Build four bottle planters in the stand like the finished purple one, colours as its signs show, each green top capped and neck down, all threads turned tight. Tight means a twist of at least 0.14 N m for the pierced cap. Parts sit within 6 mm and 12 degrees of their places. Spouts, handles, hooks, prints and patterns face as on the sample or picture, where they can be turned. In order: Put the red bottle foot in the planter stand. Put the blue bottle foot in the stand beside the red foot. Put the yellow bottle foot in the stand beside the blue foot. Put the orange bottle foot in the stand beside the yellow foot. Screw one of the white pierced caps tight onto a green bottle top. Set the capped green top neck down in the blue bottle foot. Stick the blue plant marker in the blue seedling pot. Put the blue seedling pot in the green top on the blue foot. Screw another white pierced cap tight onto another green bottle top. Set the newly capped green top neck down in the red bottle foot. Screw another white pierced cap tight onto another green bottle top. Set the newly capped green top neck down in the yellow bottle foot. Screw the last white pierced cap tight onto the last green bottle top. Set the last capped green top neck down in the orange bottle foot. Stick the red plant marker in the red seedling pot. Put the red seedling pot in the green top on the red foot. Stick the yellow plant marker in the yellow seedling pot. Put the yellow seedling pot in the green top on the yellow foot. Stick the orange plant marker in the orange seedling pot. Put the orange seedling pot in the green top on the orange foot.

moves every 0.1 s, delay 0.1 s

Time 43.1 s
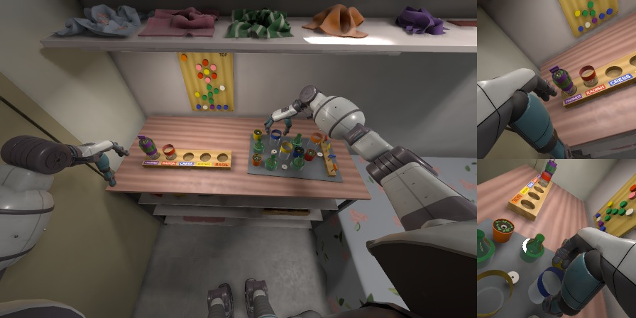C552 R559662426500600499402500520070t521513653i534603655m509603654e621600321 L383632346500600500515500401119t521514652i534370654m509370654e359616215 E492553

R500511500
R500505500
hold
hold
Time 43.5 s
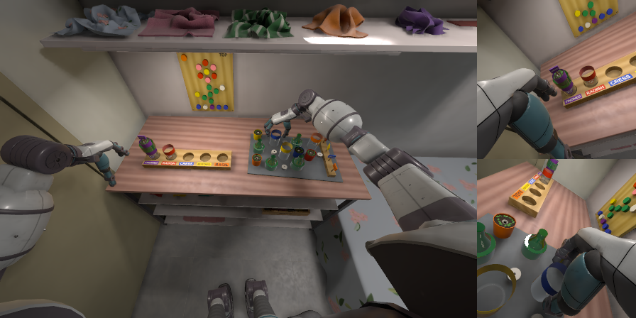C552 R559665426500600499402500521070t521513653i534603655m509603654e620601321 L382632346500600500515500401119t521514652i534370654m509370654e359616215 E492553

Rt500502500m500498500
R500501500t500505500i500496499m500495500
Rt500505500
Rt500505500i500496500m500495500
Rt500504500i500495500m500495500
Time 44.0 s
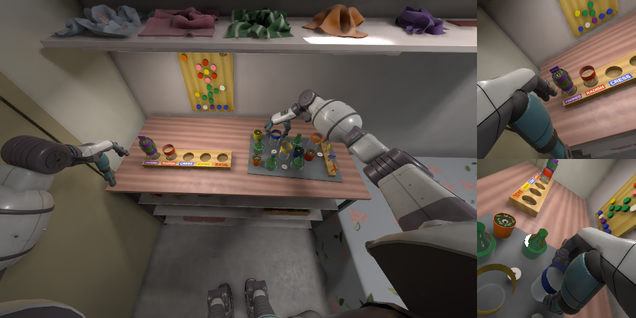C552 R559666426500600499402500521062t522517653i534600654m509599655e620602320 L382632346500600500515500401119t521514652i534370654m509370654e359616215 E492553

Rt500504500i500495500m500495500
Rt500504500i500495500m500495500
Rt500499500i500495500m500499500
hold
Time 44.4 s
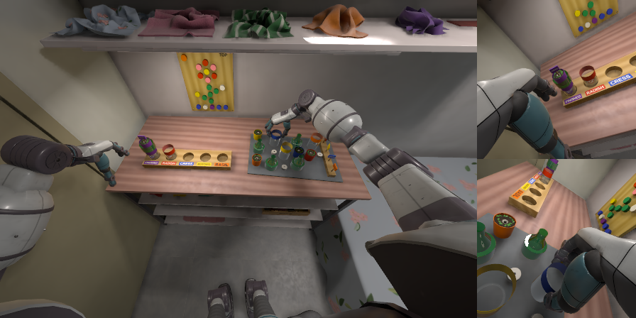C552 R559666426500600499402500521054t522520653i534595654m509594655e620602320 L383632346500600500515500401119t521514652i534370654m509370654e359616215 E492553

Rt500502500i500501500m500499500
Rt500507499i500500499m500497499
Rt500511499i500498500m500495499
R500499500i500496500
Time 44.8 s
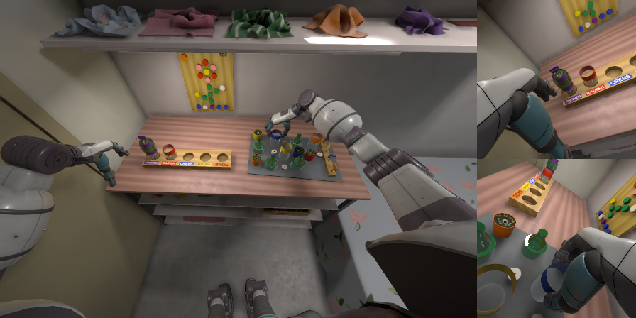C552 R559666426500600499402500521053t522521653i534594654m509593654e620602320 L383632346500600500515500401119t521514652i534370654m509370654e359616215 E492553

R500492500t500509499i500495500m500494499
R500483500t500509499i499495499
R499470500m500494499
R494463500e508486504
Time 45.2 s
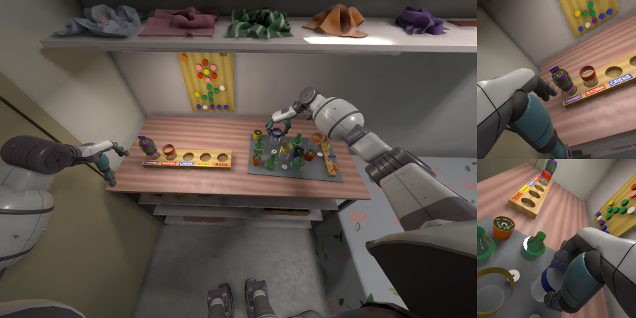C552 R559661426500600499402500521051t522522653i534593654m509592654e620601320 L382632346500600500515500401119t521514652i534370654m509370654e359616215 E492553

R478461502500502500500e502487508
R458468503500504500500e491493511
R442483504500506500500e480501514
R436496504500506500500e473506515
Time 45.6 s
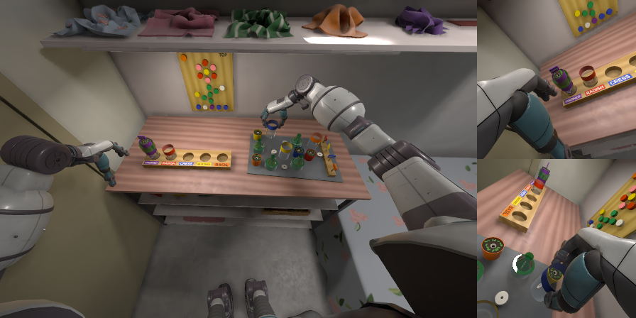C552 R547647427500600500403500524050t522522653i533592654m509592655e621596323 L382632346500600500515500401119t521514652i534370654m509370654e359616215 E492553

R433506504500506500500e468510515
R433505505500507501500e466509515
R434505504500507501500
R435505503501507500500
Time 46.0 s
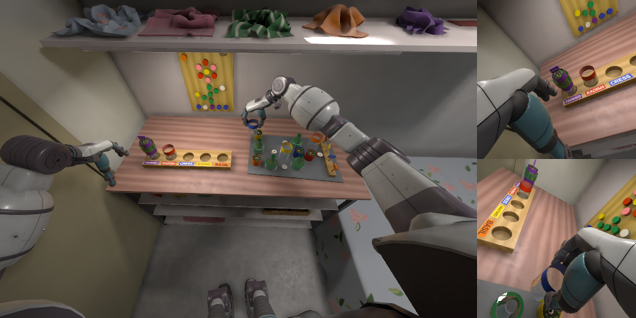C552 R520648429500600498406501533050t522522653i533592654m509592655e608599330 L383632346500600500515500401119t521514652i534370654m509370654e359616215 E492553

R434505498501506500500
R434505493501506500500
R436506483501506500500
R439505475501506501500e476511501
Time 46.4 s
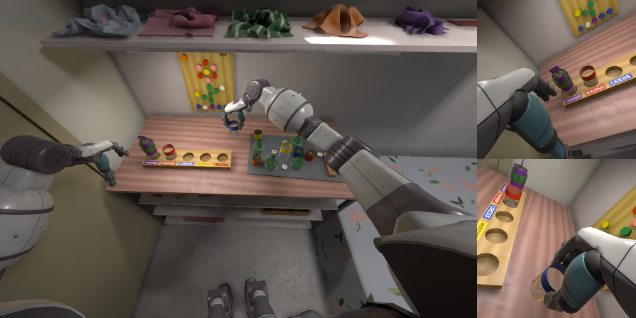C552 R494651427501600499409501542050t522522653i533592654m509592655e593602335 L383632346500600500515500401119t521514652i534370654m509370654e359616215 E492553

R442505470501506501500
R443504468501506501500
R442506466500505500500
R441505467500505500500
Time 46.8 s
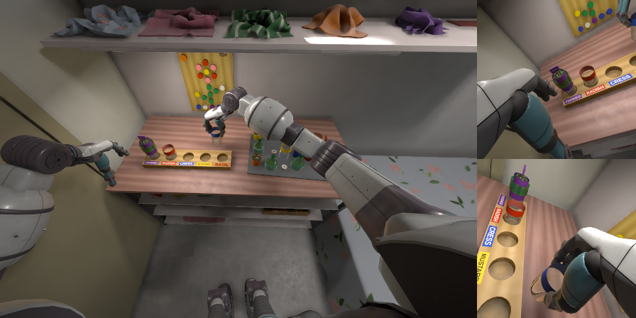C552 R469653415500600499413500550050t522522653i533592654m509592655e582607335 L382632346500600500515500401119t521514652i534370654m509370654e359616215 E492553

R441505468500505500500
R443505468500506500500
R449504471501505500500e467509498
R456502475501504500500e470506498
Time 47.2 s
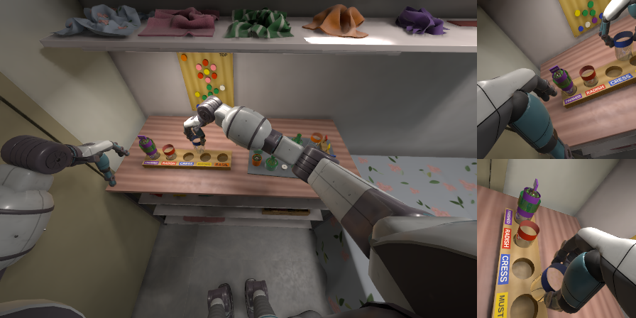C552 R446655402500600499417501556050t522522653i533592654m509592655e568613334 L383632346500600500515500401119t521514652i534370654m509370654e359616215 E492553

R467502481500503500500e476505497
R476502486500502501500e482504497
R487502493
hold
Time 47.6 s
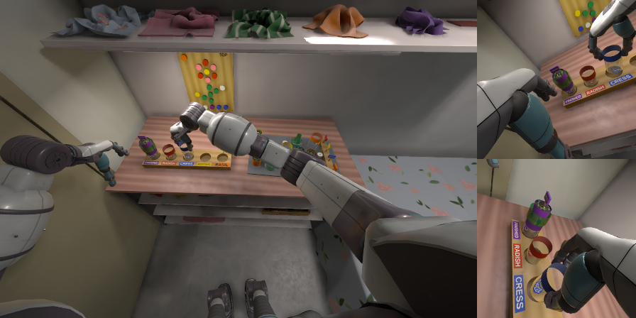C552 R433656394500600499420501559050t522522653i533592654m509592655e558615333 L383632346500600500515500401119t521514652i534370654m509370654e359616215 E492553

hold
hold
hold
hold
R500504500t501508499i500497500m500496499
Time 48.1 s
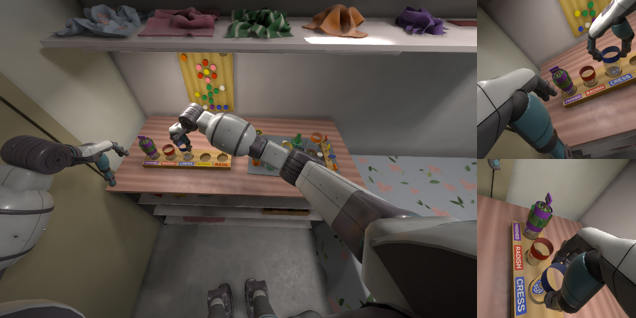C552 R433656394500600499420500559050t522522653i533592654m509592655e557615332 L382632346500600500515500401119t521514652i534370654m509370654e359616215 E492553

R500509500t501506499i500498500
R499514500m500497499
R499515500t500505500i500498500
R500515500t500504500
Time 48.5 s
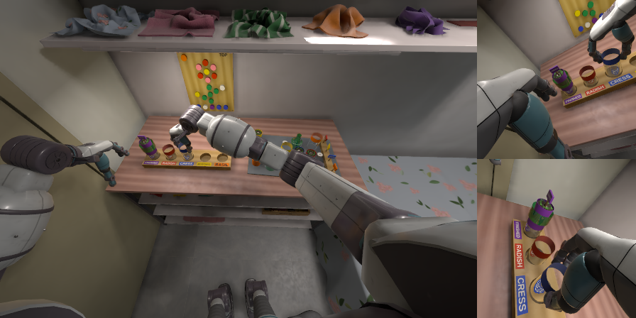C552 R432659394500600499419500559051t522521653i533593654m509592655e556616332 L383632346500600500515500401119t521514652i534370654m509370654e359616215 E492553

R501514500500501500500i500499500
R500511500
R500508500m500498500
R500504500t500504500
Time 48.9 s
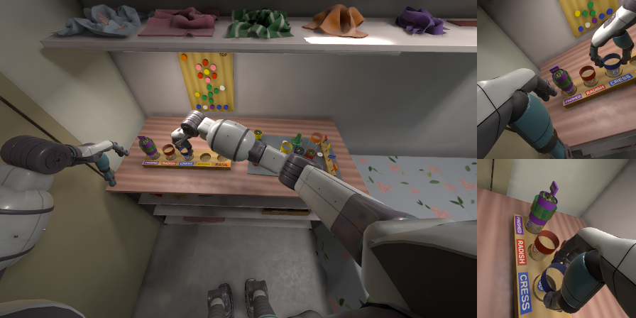C552 R432664394500600499420500560052t522521653i534593655m509592654e556618330 L383632346500600500515500401119t521514652i534370654m509370654e359616215 E492553

hold
hold
Rt500503500i500499500
R500499500t500501500m500499500
Rt500499500i500501500m500501500
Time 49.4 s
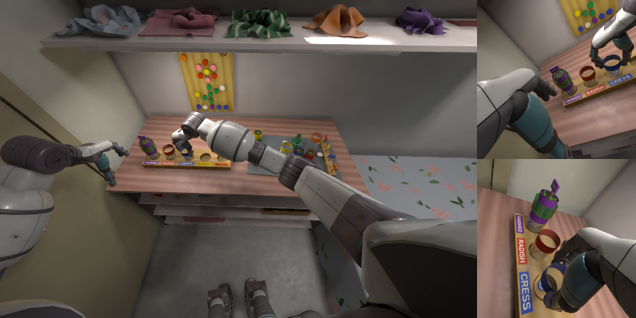C552 R432665394500600499420500560052t522520654i534593655m509593655e556618330 L382632346500600500515500401119t521514652i534370654m509370654e359616215 E492553

R500498500
R500493500t500499500i500502500m500501500
R501486500t500499500m500501500
R508476501500503499500t500497500i500503500m500504500
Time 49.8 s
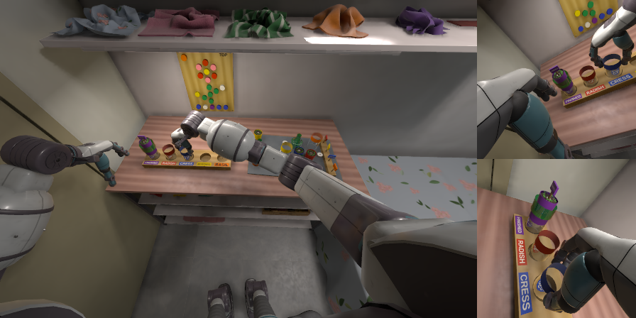C552 R432663394500600499420500560055t522519654i534595655m509594655e556618330 L383632346500600500515500401119t521514652i534370654m509370654e359616215 E492553

R518471501500507499500t500494500i500506500m500508500
R537476502500513500500i500507500m500508500
R553487502499519500500e541506492
R564496503499523500500t499499500e546510487
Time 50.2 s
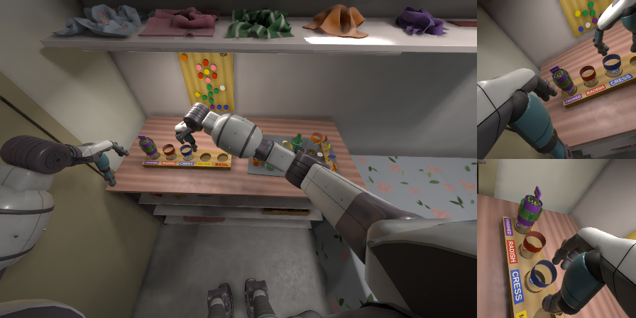C552 R443654395500600500429501570067t522514654i534601655m509602655e562617331 L383632346500600500515500401119t521514652i534370654m509370654e359616215 E492553

R565498503500525500500e544510484
R565501502500525499500
R565500503500524499500
R565500503499524499500
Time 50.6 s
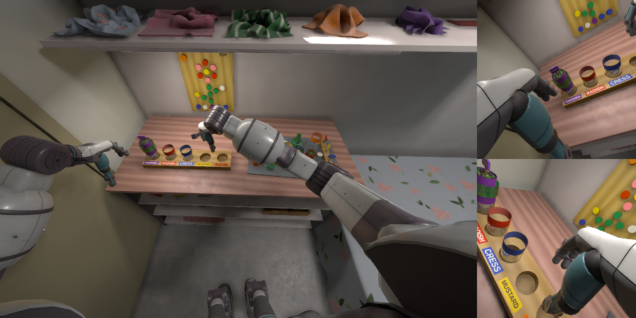C552 R469653396500600499456500590069t521513654i534602655m509603655e580621324 L382632346500600501515501401119t521514652i534370654m509370654e359616215 E492553

R565501503499524499500e534504482
R565501503500525499500e533502483
R565501503500525499500
R565502502499524499500
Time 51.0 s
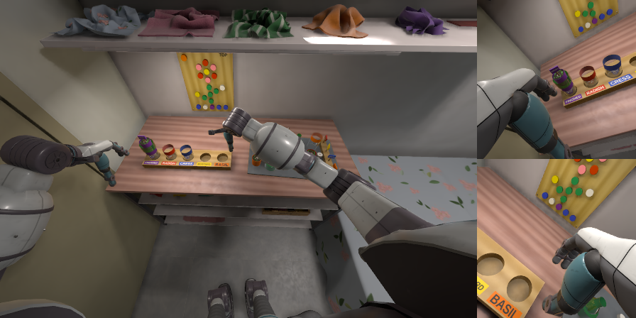C552 R495652397499600500490500599069t521513654i534602655m509603655e595623317 L382632346500600501515501401119t521514652i534370654m509370654e359616215 E492553

R565500503500524499500
R565500503500524498500e526498485
R565501503499525499500e525497486
R565500504499525499500e523497486
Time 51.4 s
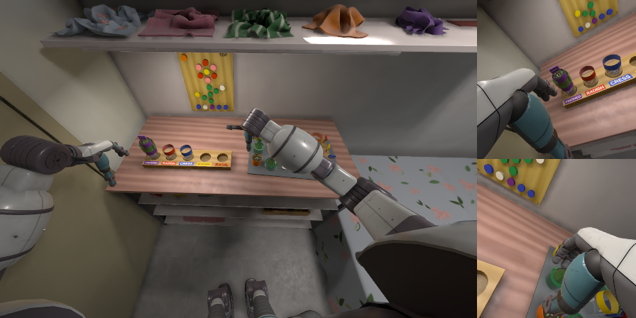C552 R522652398500600499523501597069t521513654i534602655m509603655e607624309 L383632346500600501515500401119t521514652i534370654m509370654e359616215 E492553

R565501503499524499500e521497486
R565500503500524499500e520496487
R564501502500524499500e519496487
R558501502500522499500e515497490
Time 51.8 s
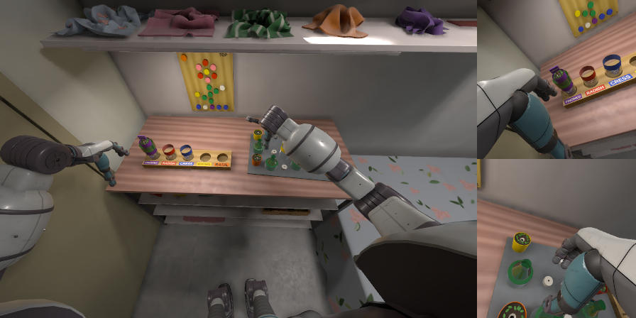C552 R548652400499600499555501584069t521513654i534602655m509603655e616623303 L383632346500600500515500401119t521514652i534370654m509370654e359616215 E492553

R550501502499519499500e512497492
R539501502499515499500e508497495
R528500502500511499500
R514501501
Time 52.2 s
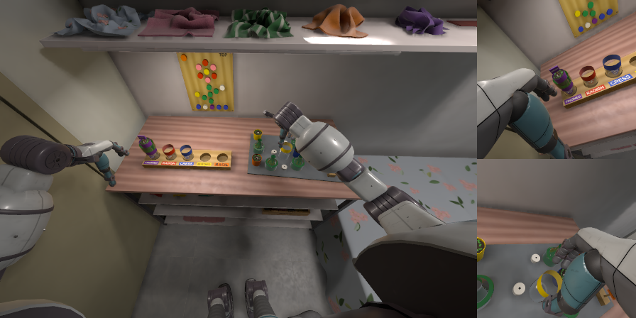C552 R567652401499600499574501567069t521513654i534602655m509603655e622622299 L382632346500600501515501401119t521514652i534370654m509370654e359616215 E492553

R505501500
hold
hold
R500507500
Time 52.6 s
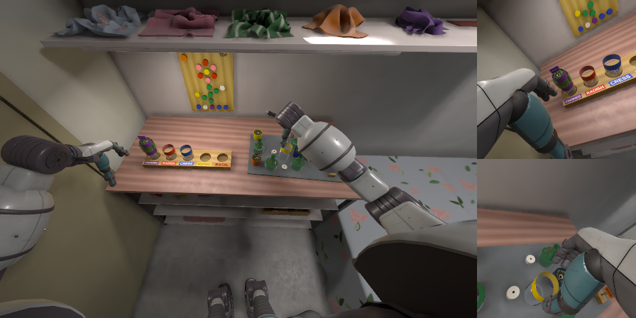C552 R569652401500600499576501565069t521513654i534602655m509603655e623621298 L383632346500600500515500401119t521514652i534370654m509370654e359616215 E492553

R500513500
R500519500
R500520500
R500521499
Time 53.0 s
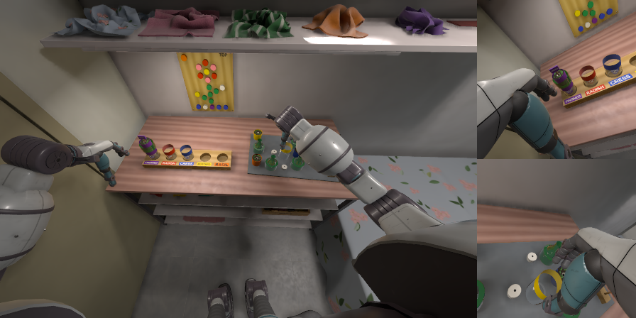C552 R570657401500600499576501565069t521513654i534602655m509603655e622623297 L382632346500600500515500401119t521514652i534370654m509370654e359616215 E492553

R500520500
R500515500
R499511500
R499506500
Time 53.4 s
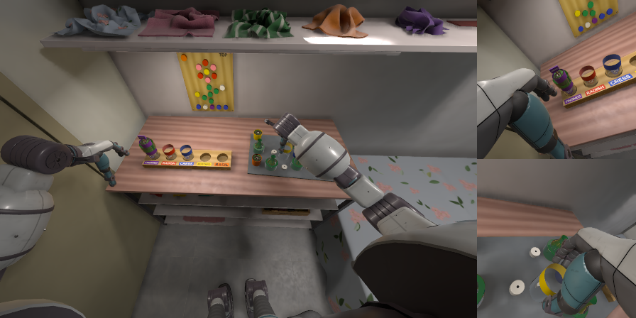C552 R570665401500600499576501565069t521513654i534602655m509603655e621625295 L382632346500600500515500401119t521514652i534370654m509370654e359616215 E492553

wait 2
Rt500501500i500498500m500498500
Rt500505500i500495500m500495500
Rm500494500
Ri500495500m500494500
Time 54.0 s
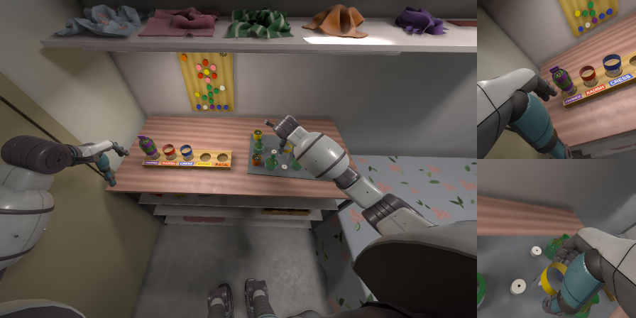C552 R569666401500600499576501565066t521514654i534601655m509601655e621625294 L382632346500600500515500401119t521514652i534370654m509370654e359616215 E492553

Rt500504500i500495500m500494500
Rt500504500i500495500m500494500
Ri500495500m500494500
Rt500499500i500495500m500499500
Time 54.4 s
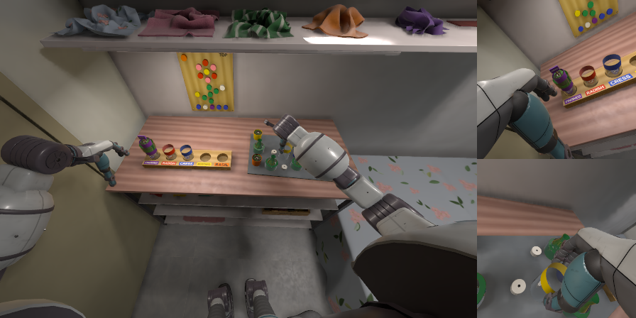C552 R569666401500600499576501565055t521519654i534594655m509594655e621625294 L382632346500600500515500401119t521514652i534370654m509370654e359616215 E492553

Rt500500499i500499500m500498499
Rt500505499i500499500m500497499
Rt501510499i499498500m500496499
Rt501512499i499496499m500495499
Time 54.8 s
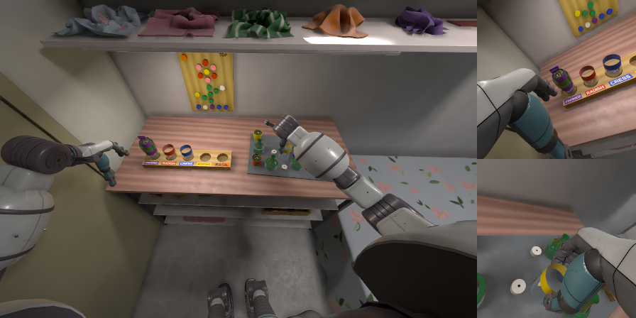C552 R569666401500600499576501565053t521519653i534592655m509592655e621625294 L383632346500600500515500401119t521514652i534370654m509370654e359616215 E492553

R500499500
R500492500i500495499m500493499e502496504
R500483500t500510499e503493507
R499470500e503491510
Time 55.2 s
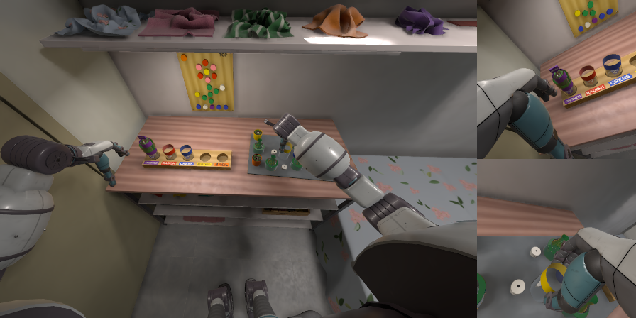C552 R570663400500600499576500565051t522520653i534591655m509591655e621625295 L383632346500600500515500401119t521514652i534370654m509370654e359616215 E492553

R494461499e499491513
R475461499500497499500e489495519
R454469498499494499500e477500523
R438486497499492500500e467506523
